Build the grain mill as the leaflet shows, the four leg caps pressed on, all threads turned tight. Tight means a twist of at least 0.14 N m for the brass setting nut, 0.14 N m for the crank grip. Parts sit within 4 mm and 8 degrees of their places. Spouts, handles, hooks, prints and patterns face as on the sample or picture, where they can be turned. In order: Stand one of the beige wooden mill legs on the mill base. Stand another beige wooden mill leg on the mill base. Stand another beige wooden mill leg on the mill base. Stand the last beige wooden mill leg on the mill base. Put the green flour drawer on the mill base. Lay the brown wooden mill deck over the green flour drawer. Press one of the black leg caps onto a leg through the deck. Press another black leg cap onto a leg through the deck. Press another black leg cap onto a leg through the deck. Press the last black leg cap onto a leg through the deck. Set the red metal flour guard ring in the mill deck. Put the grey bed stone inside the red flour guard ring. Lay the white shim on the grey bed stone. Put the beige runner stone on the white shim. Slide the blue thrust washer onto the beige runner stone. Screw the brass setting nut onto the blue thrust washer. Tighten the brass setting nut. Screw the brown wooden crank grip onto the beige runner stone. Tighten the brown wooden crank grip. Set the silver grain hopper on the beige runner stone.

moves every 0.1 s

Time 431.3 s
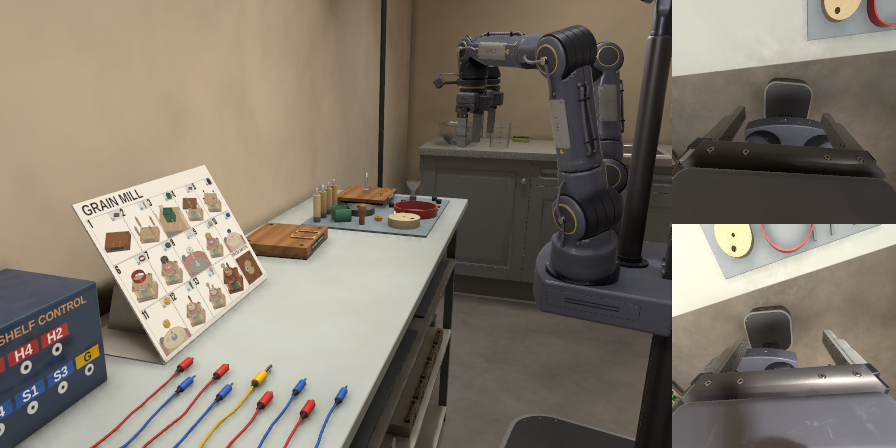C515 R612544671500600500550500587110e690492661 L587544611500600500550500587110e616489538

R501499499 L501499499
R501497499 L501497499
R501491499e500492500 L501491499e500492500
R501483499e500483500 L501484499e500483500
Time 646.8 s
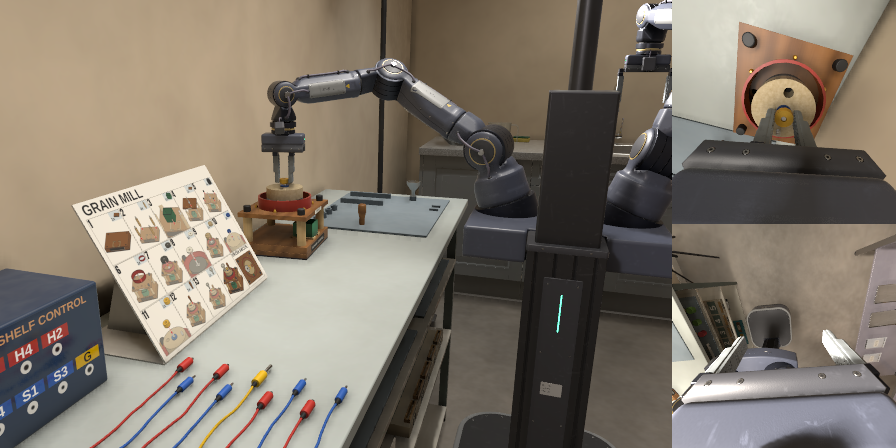C515 R723519663500600500594500466110e727467586 L465571622500600500400500509026e538503650

L501500500500554500500
L502500500500555500500e501495495
L502500500500555500500
L502500499500554500500
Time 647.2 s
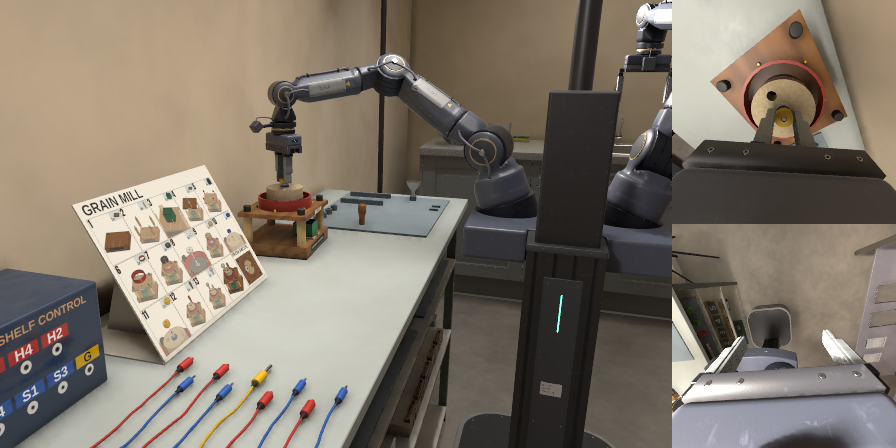C515 R723519663500600500594500466110e727468586 L465571622500600500447500585026e539500648

L502500499500554499500
L502500499500555499500
L502500499500554500500
L502500499500554500500
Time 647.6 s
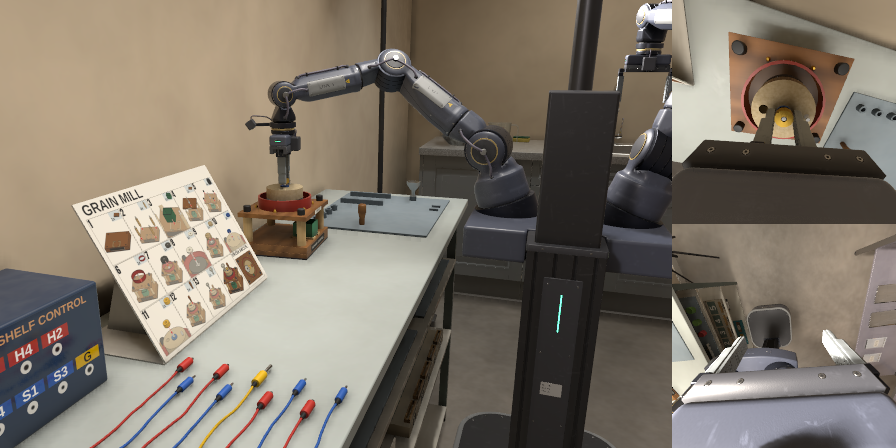C515 R723519663500600500594500466110e727467585 L465571622500600500515500599026e539497644

L502500499500554500500
L502500499500555500500e500497495
L502500499500555500500
L502500499499555500500
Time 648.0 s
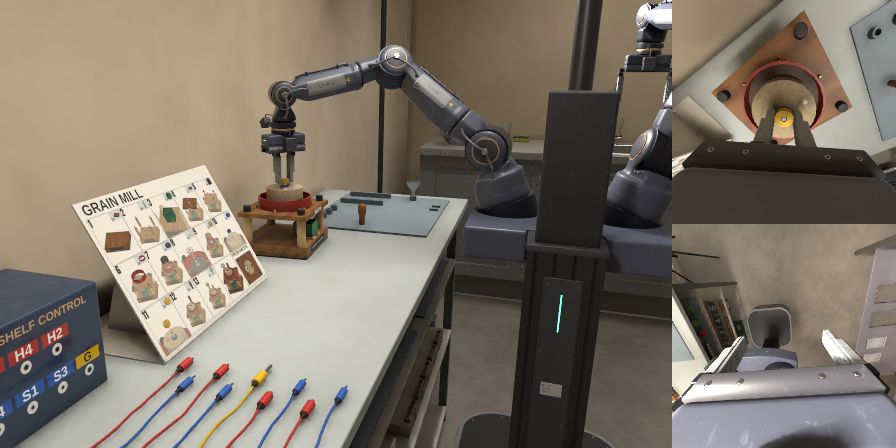C515 R723519663500600500594500466110e727467585 L465571622500600500588500548026e540495641

L502500499500554500500
L501500498500555500500
L501500498500555500500
L501500498500554500500
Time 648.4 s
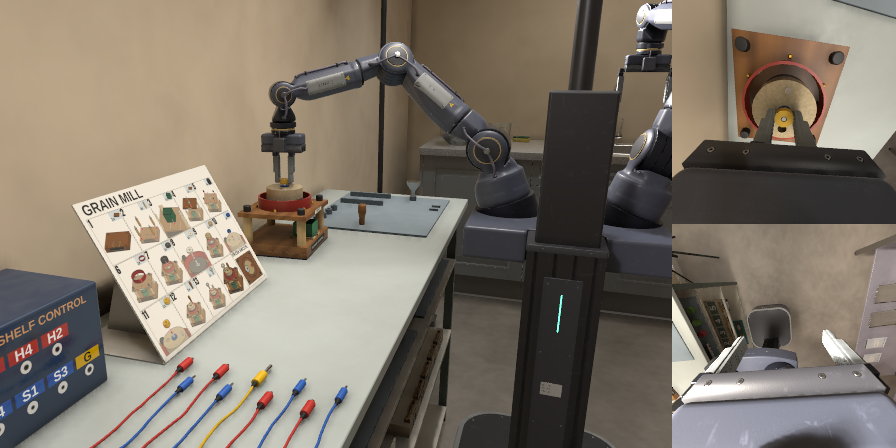C515 R723520663500600500594500466110e727467586 L466571622500600500595500470026e540493637

L501500499500555500500
L501500499500552500500
L501500499500532500500
L501500499500512500500
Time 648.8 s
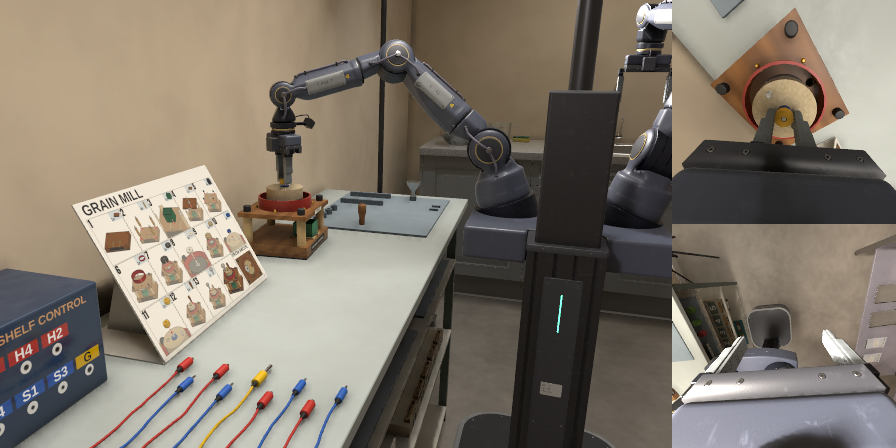C515 R723519663500600500594500466110e727467586 L466571622500600500555500417026e540492634

L501500499500502500500
hold
L501500499500500500510
L501500499500500500509
hold
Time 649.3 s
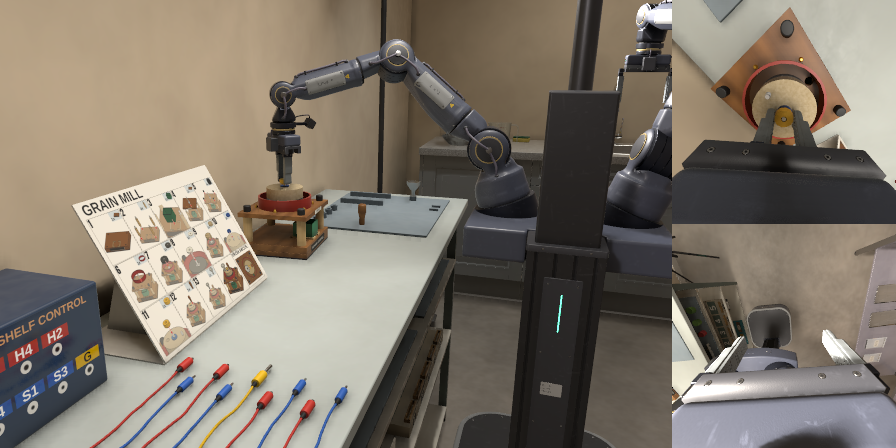C515 R723519663500600500594500466110e727467586 L466571622500600500553500415026e540492634

L501500499500495500500
L501500499500486500500
L500499499500471500500
L500499499500457500500e499504509
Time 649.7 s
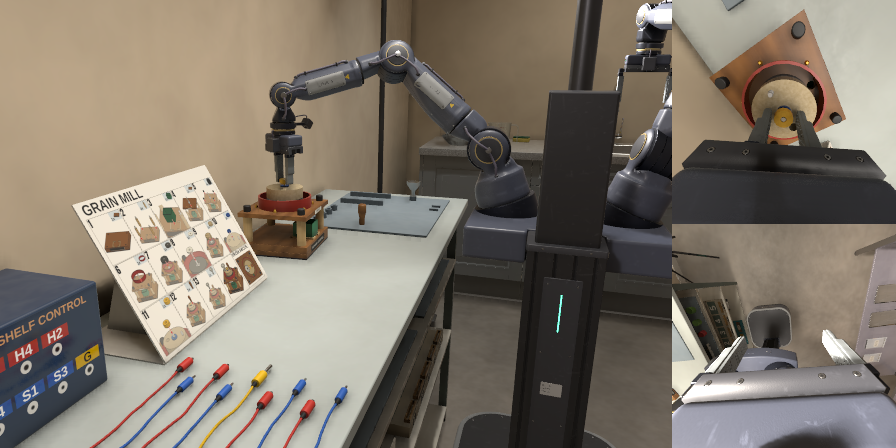C515 R723519663500600500594500466110e727467586 L466572622500600500571500429035e540492635

L501499499500450500500
L501499500500447500500
L501499499500447500500
L501499499500449500500
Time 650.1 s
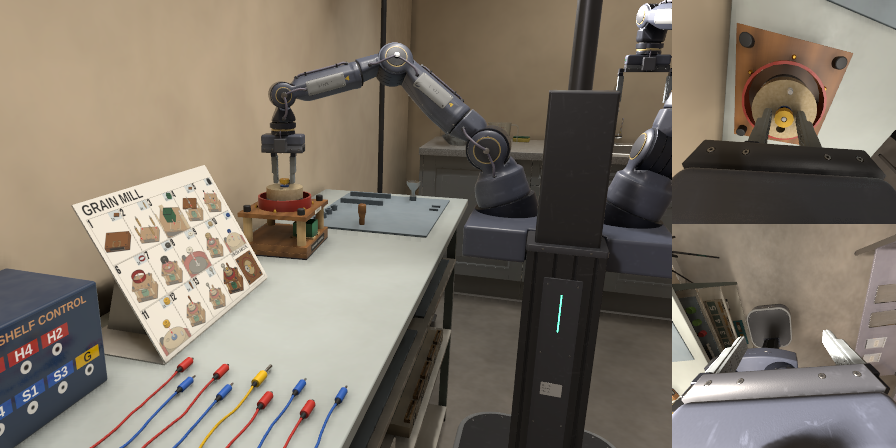C515 R723519663500600500594500466110e727467585 L466571622500600500600500497035e540494638

L501499499500449500500
L501499499500448500500
L501499499500448500500
L501499499500449500500e499506510
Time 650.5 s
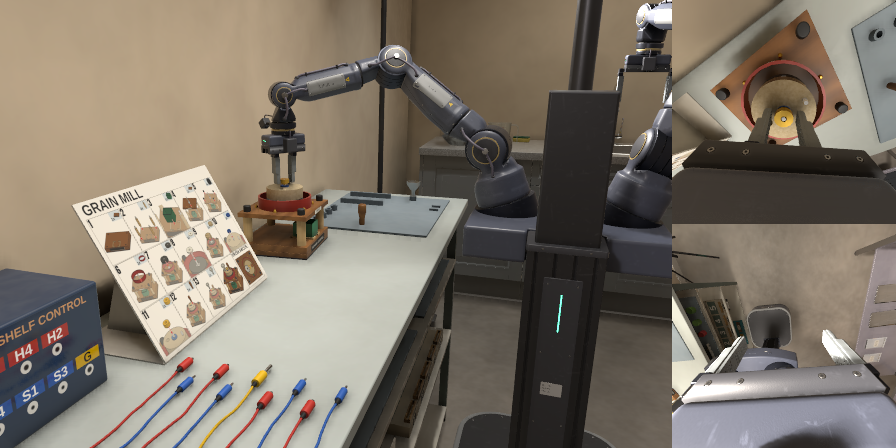C515 R723519663500600500594500466110e727467585 L466571622500600500580500559035e539495641

L501499499500448500500
L501500500500449500500
L501500499500448500500
L501499499500448500500
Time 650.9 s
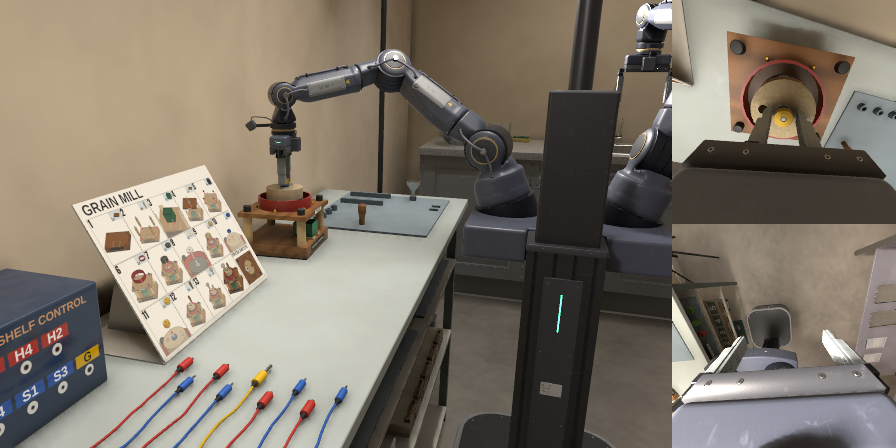C515 R723519663500600500594500466110e727467585 L466572622500600500507500600035e539498645

L501499499500448500500
L501499499500448500500
L501499499500449501500e499508509
L501499499500449501500
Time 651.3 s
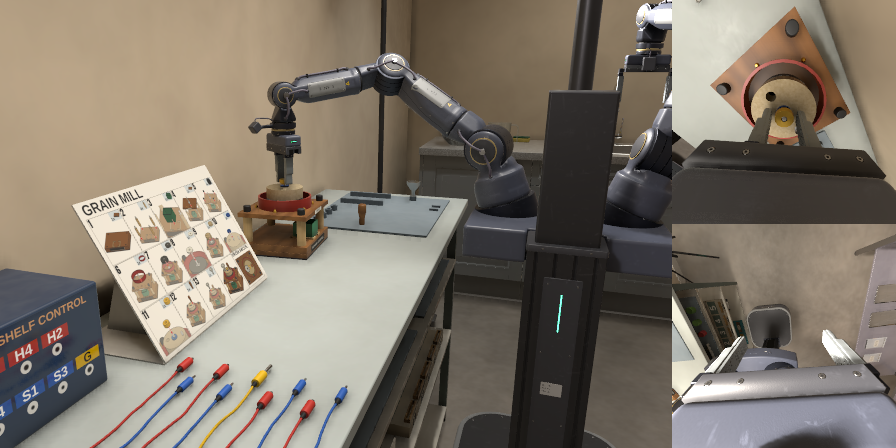C515 R723519663500600500594500466110e727467585 L466571622500600500436500577035e538500648

L501499500500448500500
L501499499500448500500
L501499499500449500500
L501499499501448500500
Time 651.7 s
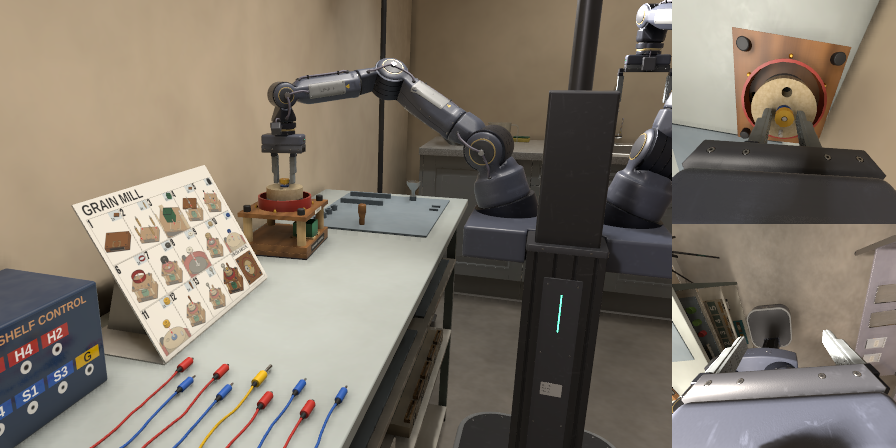C515 R723519663500600500594500466110e727467586 L466572622500600500400500510035e538503651

L500499499500448501500e498509508
L501499499500451500481
L501500499500469500500
L501499498
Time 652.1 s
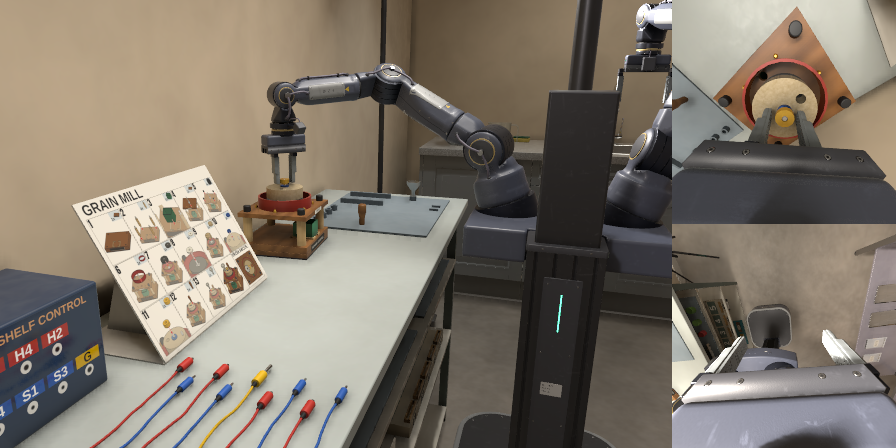C515 R723519663500600500594500466110e727467586 L466572623500600500413500450035e537506653

L501499499500503500500
L501499499500513500500
L501499499500530500500
L501499499500544500500
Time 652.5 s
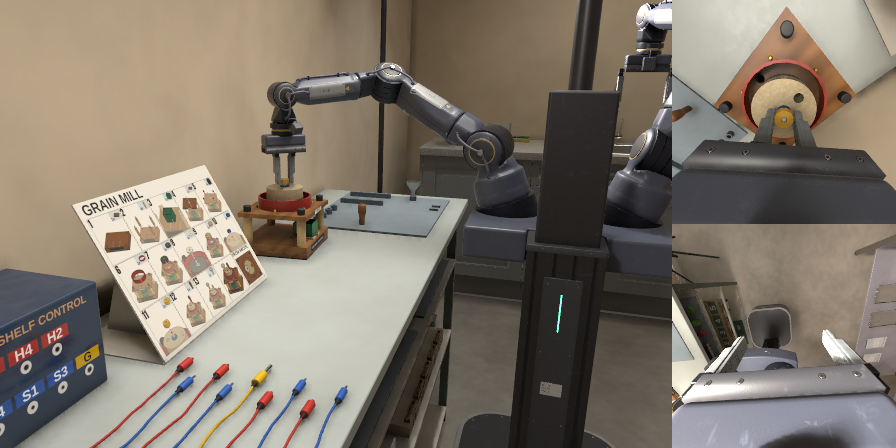C515 R723520663500600500594500466110e727467585 L466572622500600500406500466026e537505652

L501499499501551500500e501494495
L501499499501552500500
L501499499500552500500
L501499499500552500500
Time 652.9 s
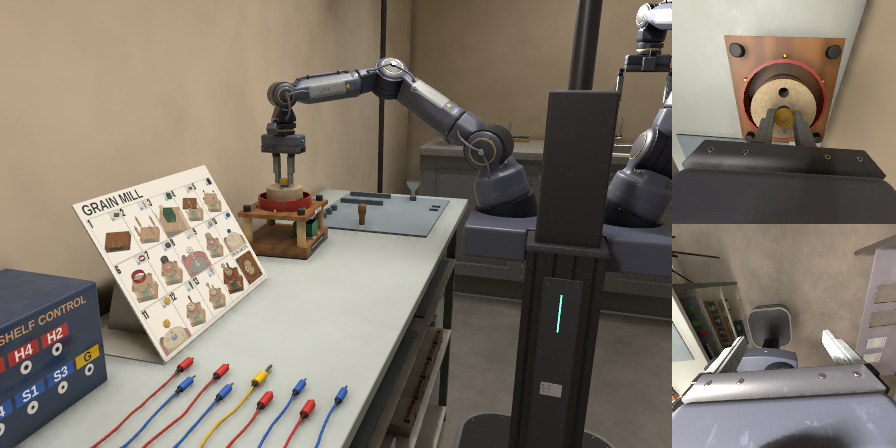C515 R723519663500600500594500466110e727467585 L465572622500600500408500540026e538502650

L501499499500552500500
L501499499500551500500
L501499499500552500500e501496495
L501499499500551500500
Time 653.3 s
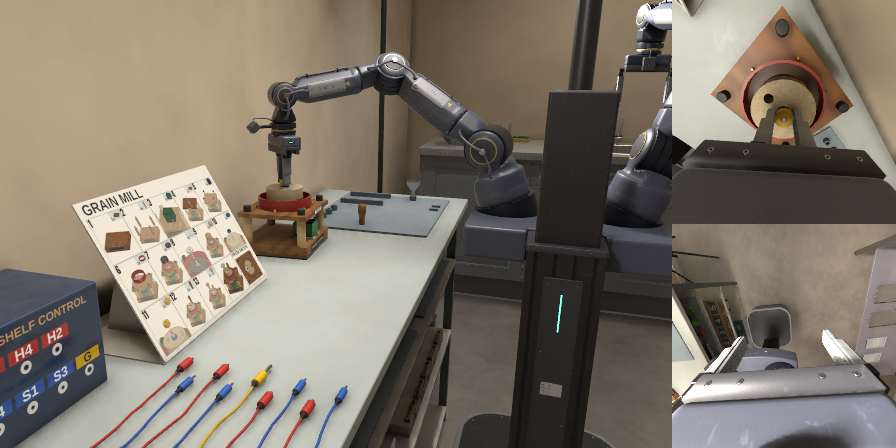C515 R723520663500600500594500466110e727467585 L465572622500600500462500593026e539499647

L502499499500551500500
L502499499500551500500
L501499499500552500500
L501499499500551500500
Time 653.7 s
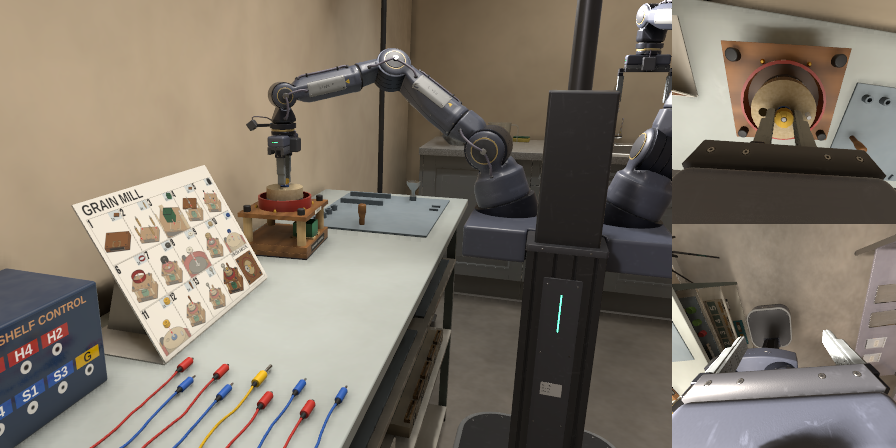C515 R723519663500600500594500466110e727467585 L465572622500600500537500593026e539497643

L501499499500552500500
L501499499500552500500
L501499499500551500500e501497496
L501499499500552500500
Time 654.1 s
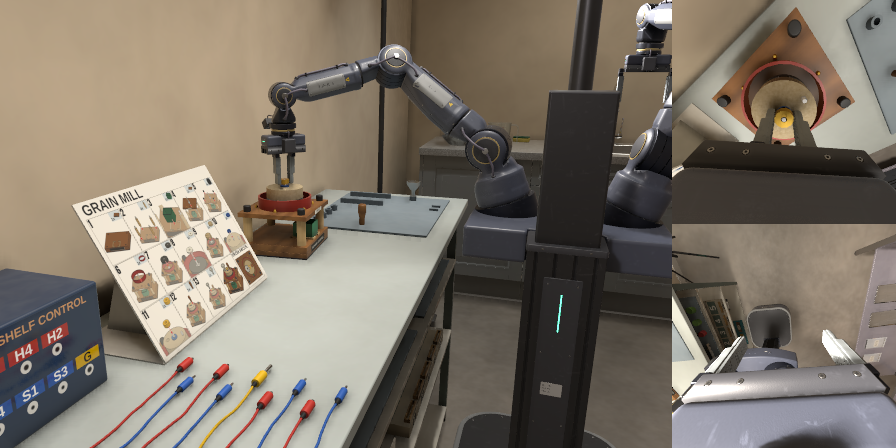C515 R723519663500600500594500466110e727467585 L465572622500600500591500542026e539495640

L501499499500552500500
L501499499500552500500
L501499499500552500500
L501499499500551500500
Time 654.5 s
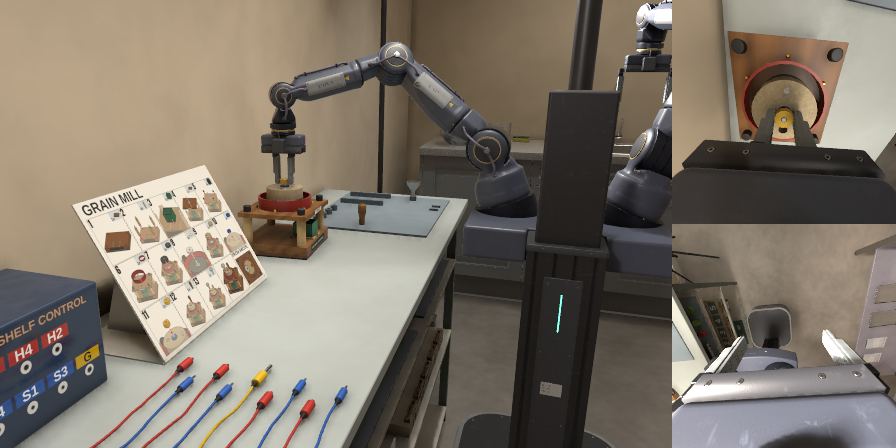C515 R723520663500600500594500466110e727467585 L466572622500600500594500466026e540493637

L501499499500551500500
L501499499500548500500
L501499499500530500500
L501499499500511500500
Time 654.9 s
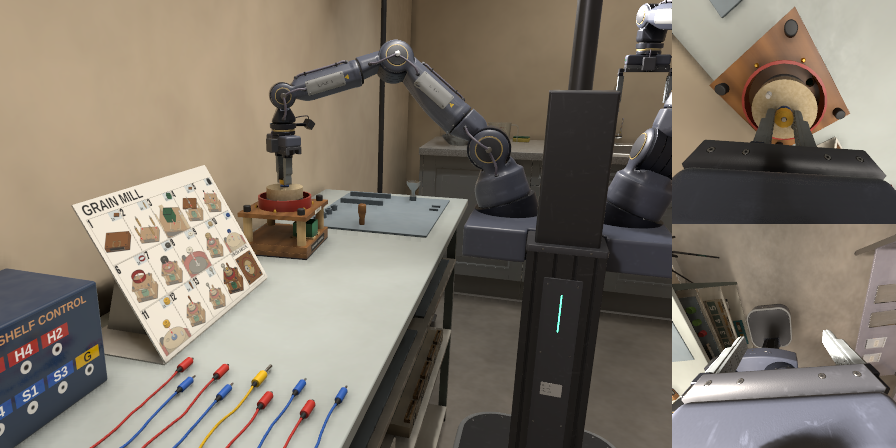C515 R723519663500600500594500466110e727467586 L466572622500600500555500417026e540492634

hold
hold
L501499499500500500510
L501499499500500500509
L501499499500495500500
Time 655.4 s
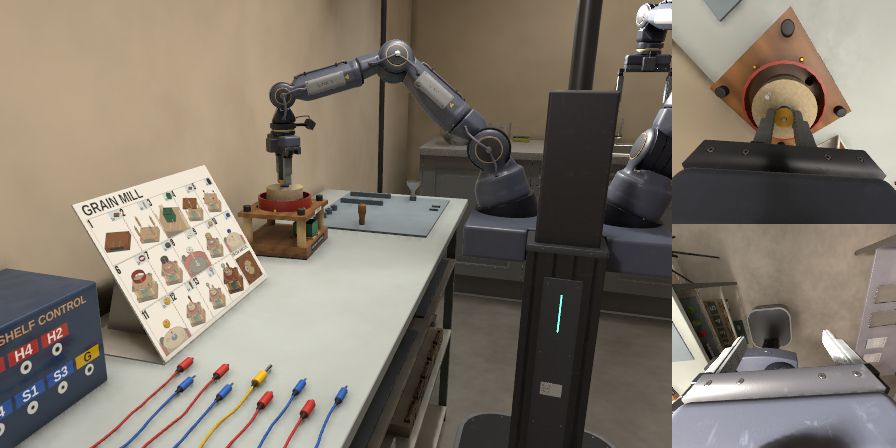C515 R723519663500600500594500466110e727467586 L466572622500600500554500416032e540492634

L501499499500487500500
L501499499500472500500
L501499499500457500500
L501499499500449500500
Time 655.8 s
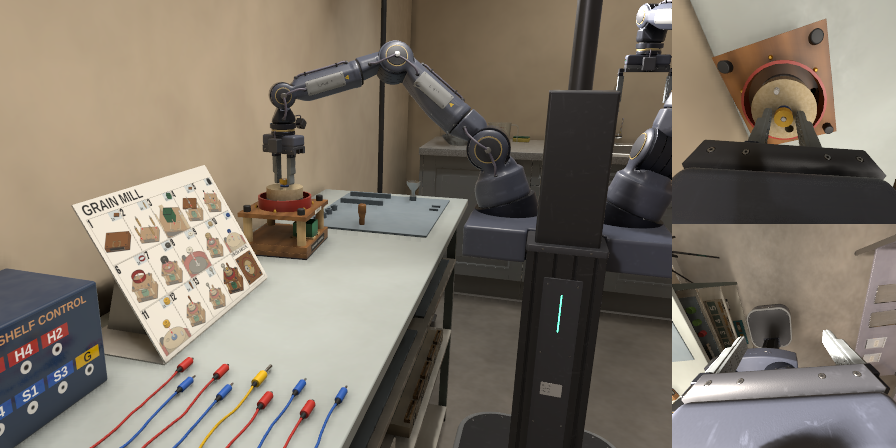C515 R723519663500600500594500466110e727467585 L466572622500600500587500451035e540492636

L501499500500448500500e500505511
L501499499500449500500
L501499500500449500500
L501499499500448500500
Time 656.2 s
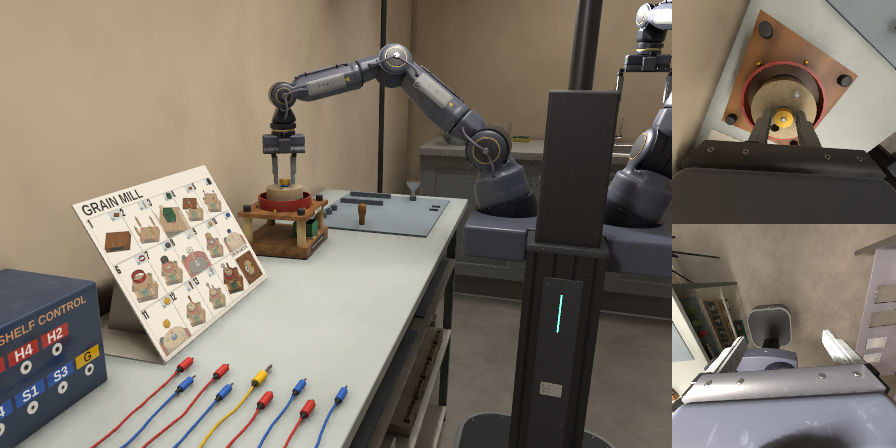C515 R723519663500600500594500466110e727467585 L466572622500600500597500525035e540494640

L501499499500449500500
L501499499500448500500
L501499499500447500500
L501499499500448500500
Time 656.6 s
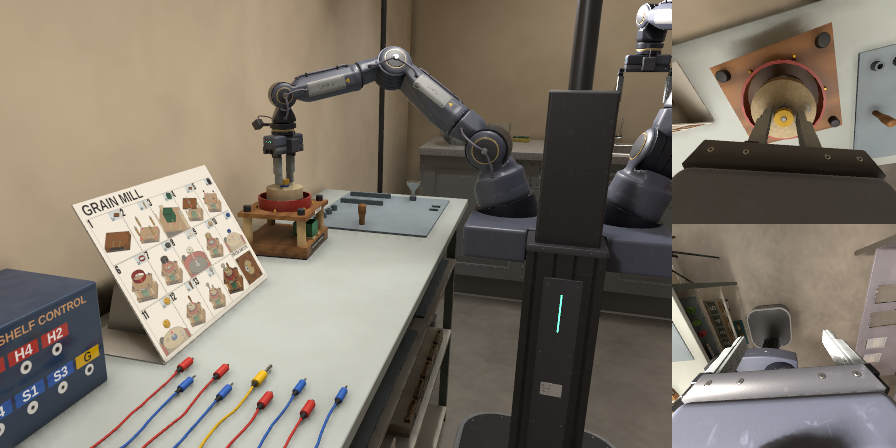C515 R723519663500600500594500466110e727467585 L466572622500600500552500585035e539496642

L501499499500448500500e499507510
L501499499500448500500
L501499499500449500500
L501499499500449500500
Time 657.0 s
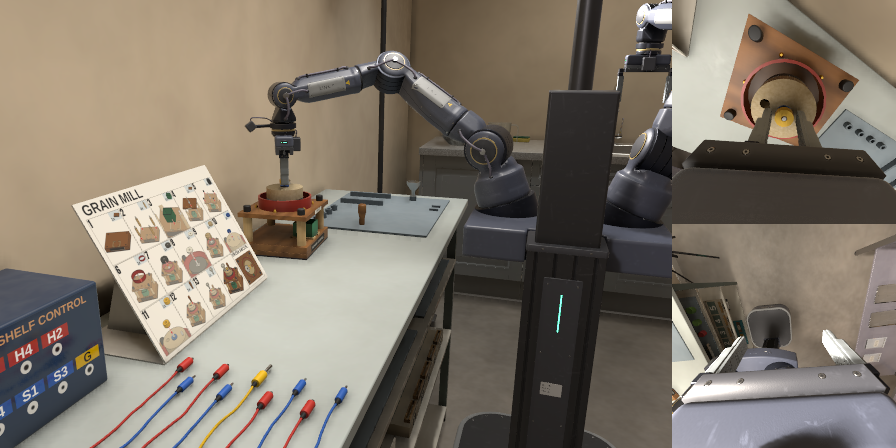C515 R723519663500600500594500466110e727467585 L466572622500600500478500597035e539498646

L500499499500448500500
L500499499500448500500
L501500499500449500500
L502500499500449501500e499508509
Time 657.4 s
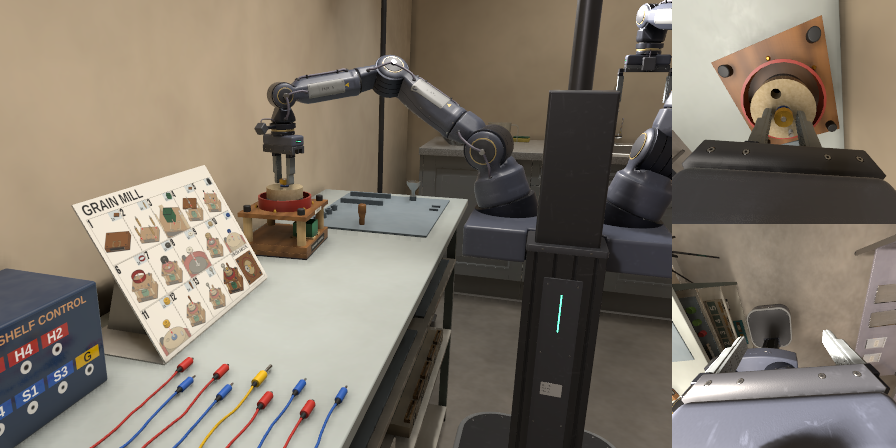C515 R723519663500600500594500466110e727467585 L466572622500600500416500555035e538501648

L501499499500448501500
L501499499500448500500
L501499499500448500500
L501499499500448500500
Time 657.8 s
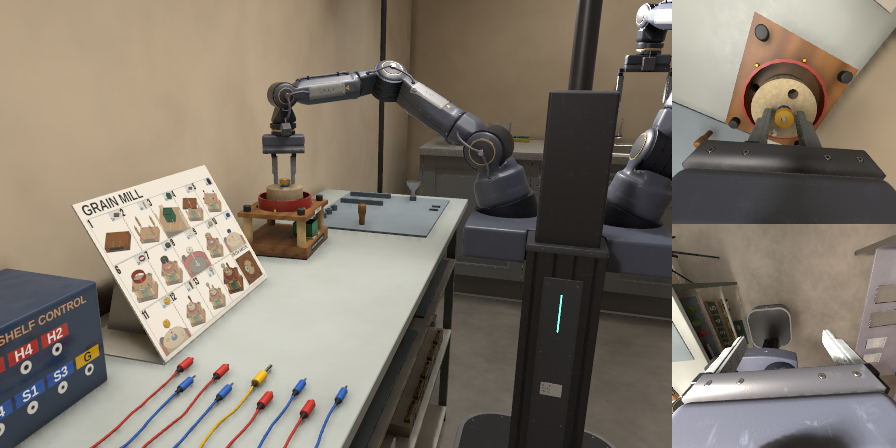C515 R723519663500600500594500466110e727467586 L466572622500600500402500481035e538504651

L501499499500452500481e498508506
L501499499500469500500
hold
L501499499500503500500
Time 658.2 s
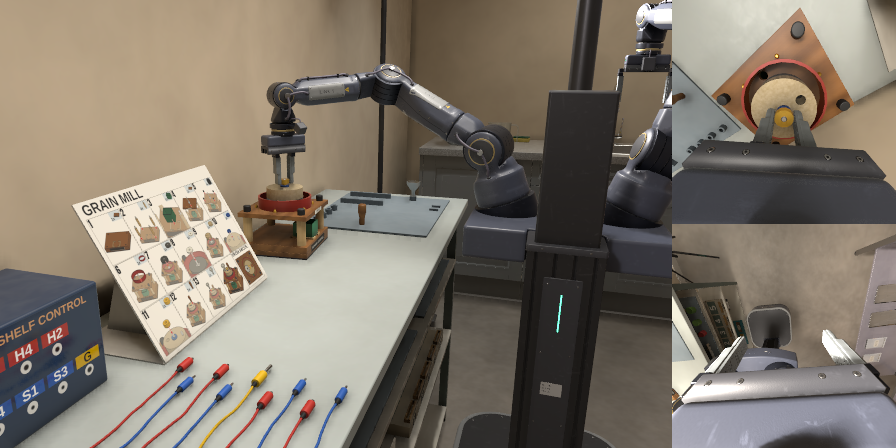C515 R723519663500600500594500466110e727467586 L466572622500600500415500447026e537506653

L501499499500513500500
L501499499501529500500
L501499499501544500500
L501499499500550500500e502494496
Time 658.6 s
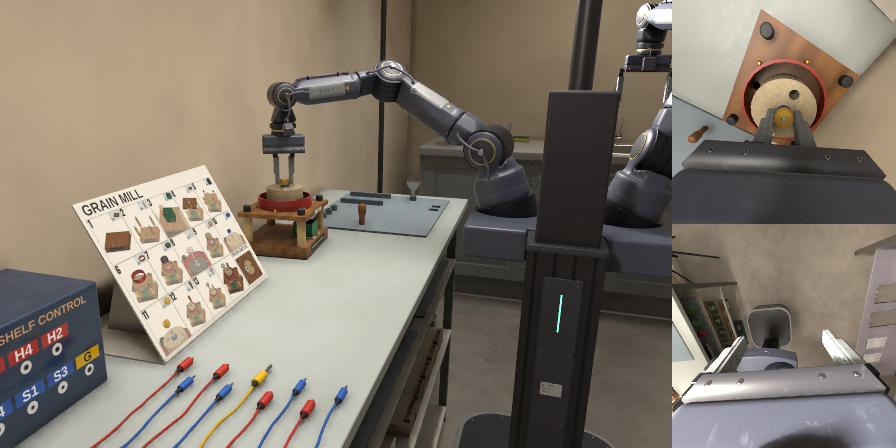C515 R723520663500600500594500466110e727467585 L466572622500600500400500494026e537504651

L501499499500552500500
L501499499500551500500
L501499499500552500500
L501499499500552500500
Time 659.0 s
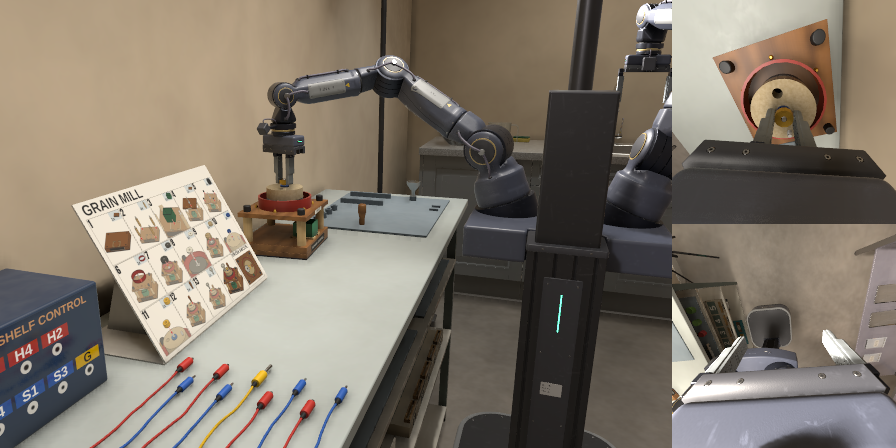C515 R723519663500600500594500466110e727467585 L466572622500600500424500565026e538501649

L501499499500551500500e501495495
L501499499500551500500
L501499499500551500500
L501499499500552500500
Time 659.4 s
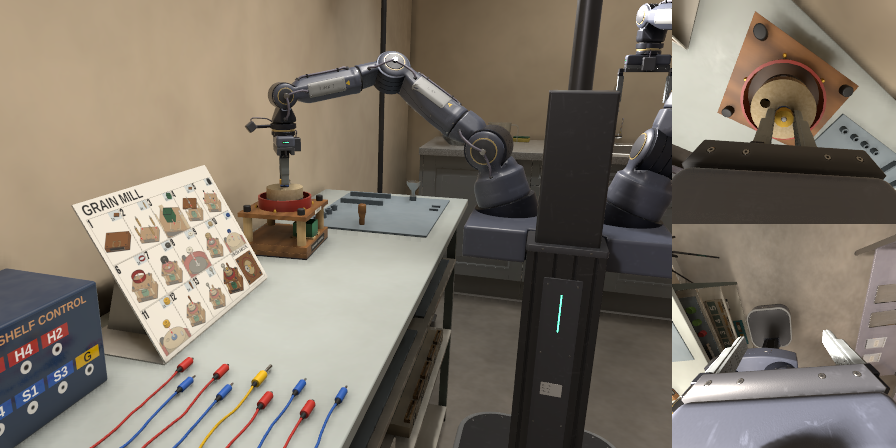C515 R723519663500600500594500466110e727467586 L466572622500600500490500599026e539499646

L501499499500552500500
L501499499500552500500
L501499499500551500500e500497495
L501499499500551500500
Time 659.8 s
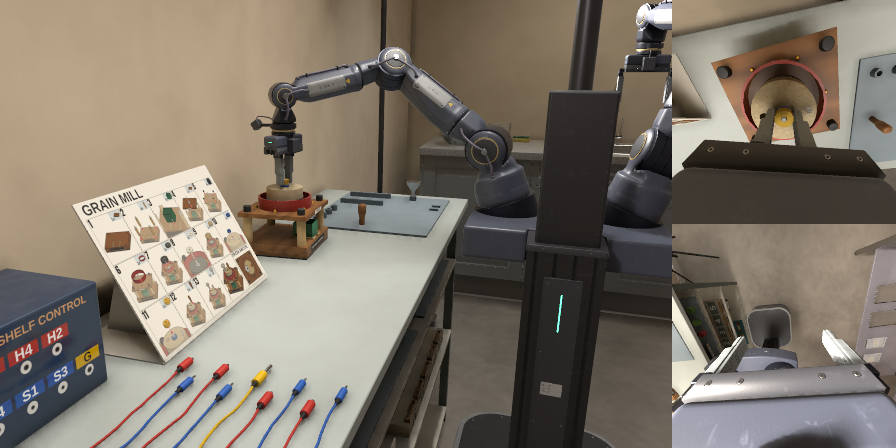C515 R723520663500600500594500466110e727467586 L466572622500600500562500578026e539496643

L501499499500551500500
L501499499500552500500
L501499499500552500500
L501499499500552500500
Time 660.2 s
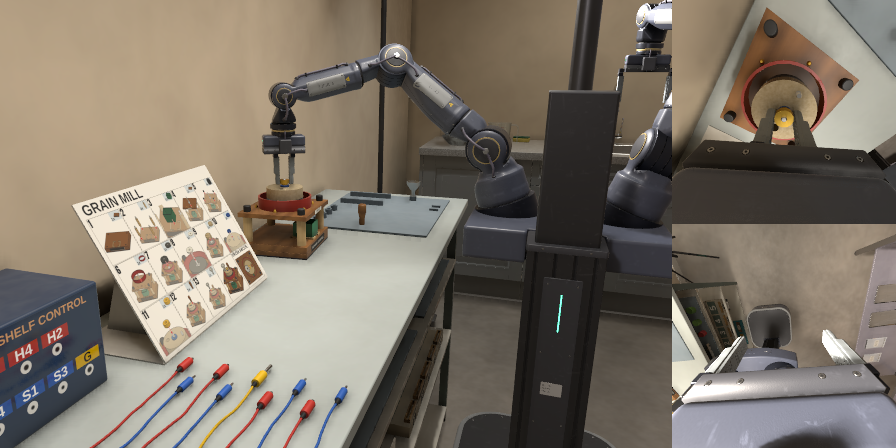C515 R723519663500600500594500466110e727467586 L466572622500600500599500513026e540494640

L501499499500551500500
L501499499500551500500
L501499499500551500500
L501499499500552500500
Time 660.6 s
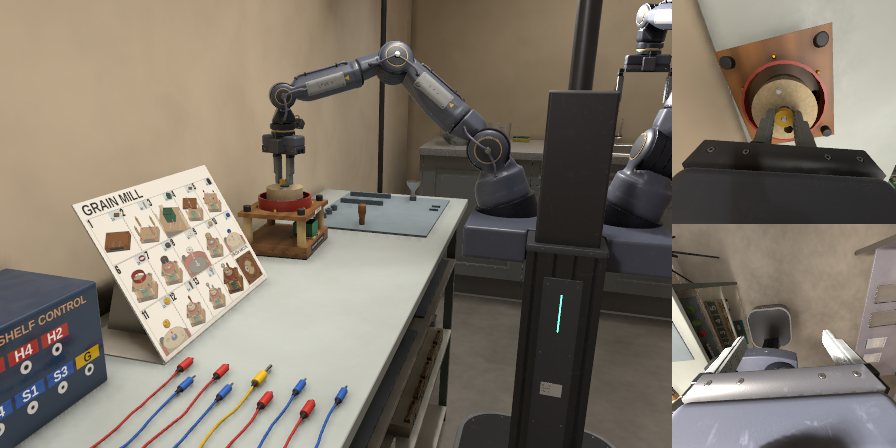C515 R723519663500600500594500466110e727467586 L466572622500600500580500441026e540492636

L501499499500547500500
L501499499500531500500
hold
hold
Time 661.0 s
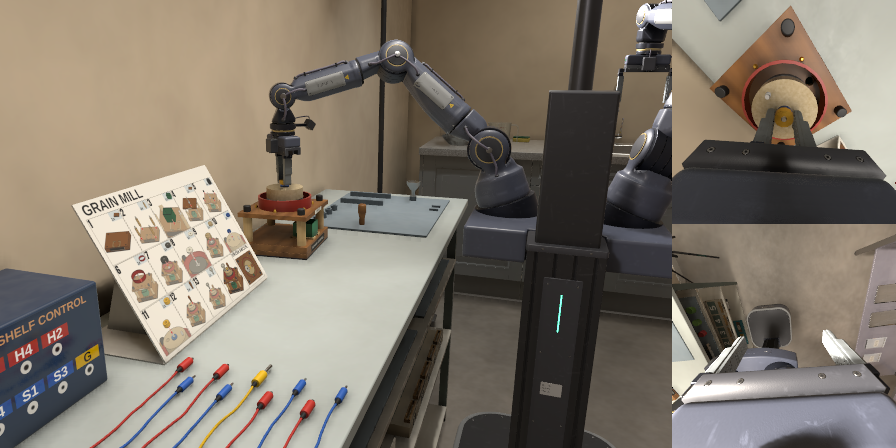C515 R723519663500600500594500466110e727467586 L465572622500600500554500416026e540492634

hold
L501499499500500500510
L501499499500500500509
L501499499500495500500e500501505
L501499499500487500500
L501499499500472500500
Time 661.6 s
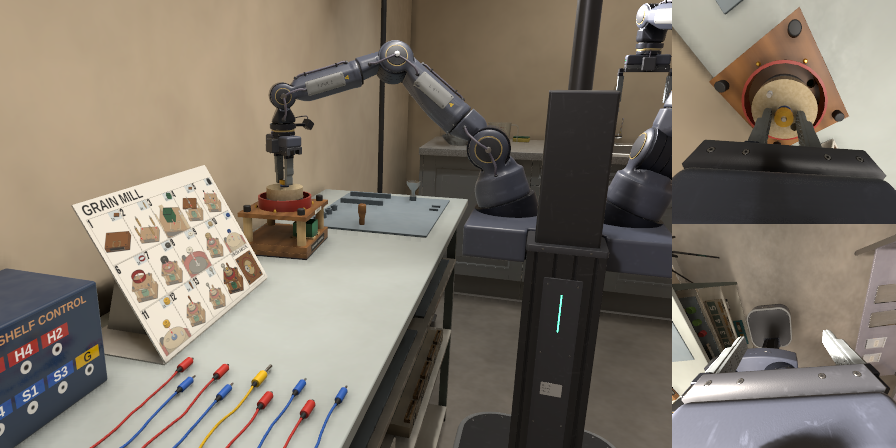C515 R723519663500600500594500466110e727467585 L466572622500600500565500424035e540492635

L501499499500457500500
L501499499500450500500
L501499500500448500500
L501499500500449500500
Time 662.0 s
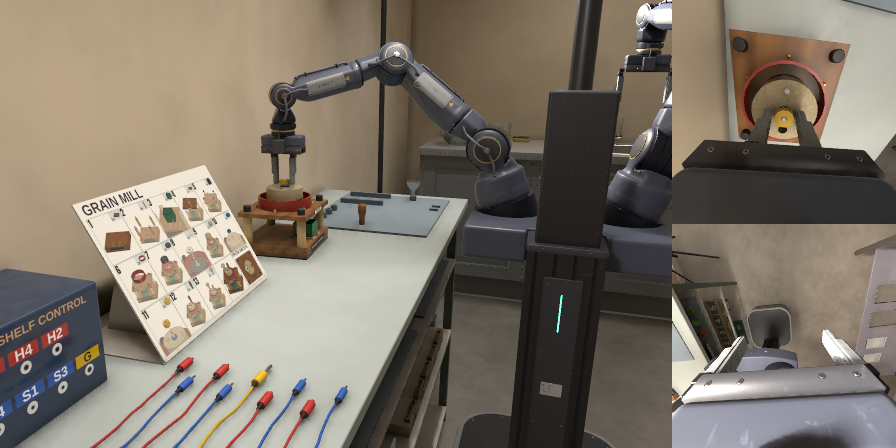C515 R723519663500600500594500466110e727467585 L466572622500600500597500477035e540493638

L501499499500448500500
L501499499500448500500
L501499499500448500500
L501499499500448500500e499507510
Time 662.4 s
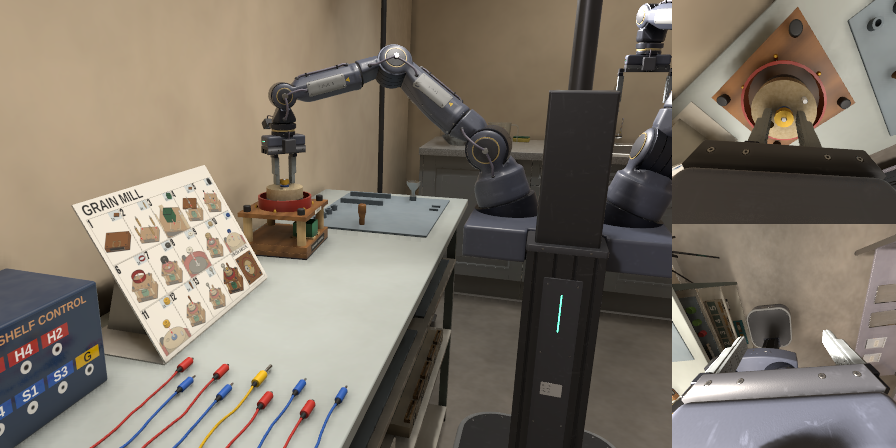C515 R723519663500600500594500466110e727467585 L466572622500600500581500559035e539495641

L501499499500448500500
L501499500500449500500
L501499499500449500500
L501499499500449500500
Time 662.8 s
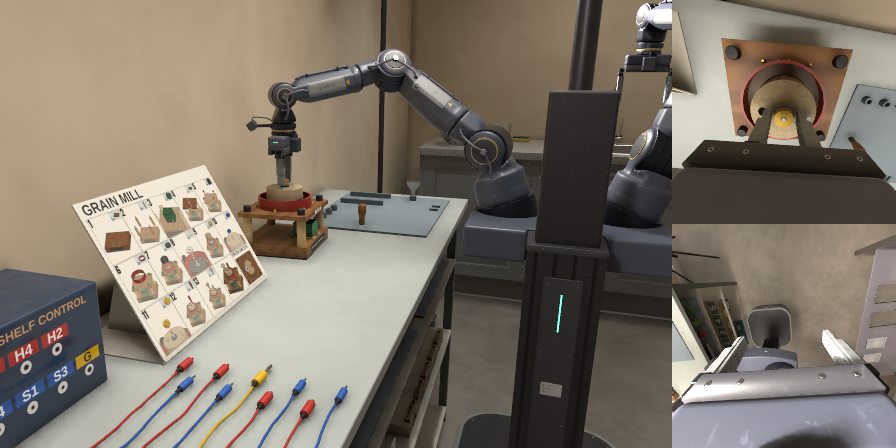C515 R723519663500600500594500466110e727467585 L466572622500600500526500597035e539497644

L501499499500449500500
L501499499501448500500
L501499499501448500500e498508509
L501499499500448500500
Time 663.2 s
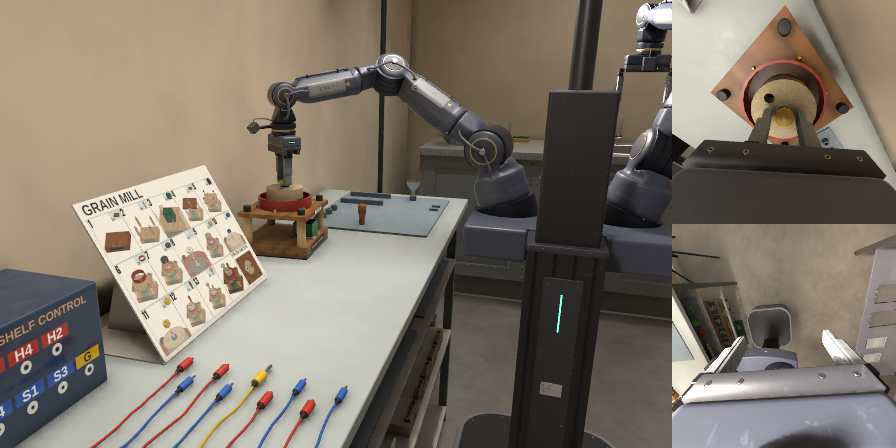C515 R723519663500600500594500466110e727467586 L466572622500600500444500583035e538500647

L501500500500449500500
L501499499500448500500
L501499498500453500481
L501499499500469500500
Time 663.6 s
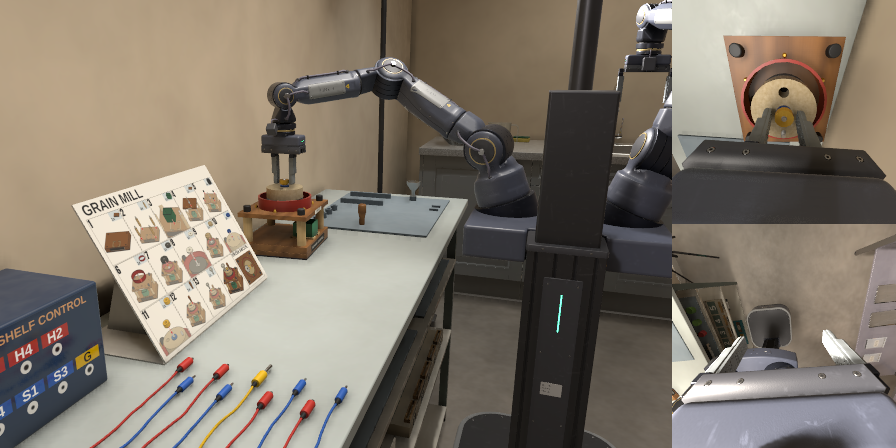C515 R723520663500600500594500466110e727467585 L466572622500600500404500526035e538503650

hold
L501499499500503500500
L501499499500513500500
L501499499500529500500
